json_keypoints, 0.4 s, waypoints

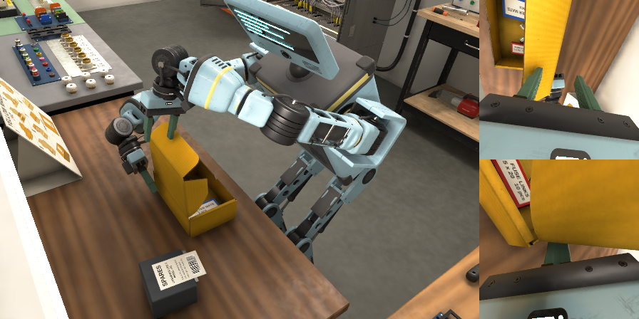R 642 -22 856, -18 77 -62, 14 64 75, 0. L 621 12 1073, 23 2 -97, 97 4 23, 57. Base. Camera 904 826 1688, -43 -64 -63, -85 52 5
{"right": {"points": [663.6, -114.1, 930.0, 640.9, -28.6, 848.4, 643.7, -15.8, 863.5]}, "left": {"points": [592.9, 10.1, 1189.6, 658.2, 13.4, 1081.9, 583.4, 10.5, 1064.0]}, "base": [0.0, 0.0, 0.000]}

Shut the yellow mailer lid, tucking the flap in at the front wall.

{"right": {"points": [650.9, -114.4, 930.8, 628.3, -28.9, 849.1, 631.1, -16.0, 864.2]}, "left": {"points": [541.0, 9.2, 1162.9, 600.5, 12.3, 1051.8, 524.8, 9.3, 1037.9]}, "base": [-0.1, 0.0, 0.000]}
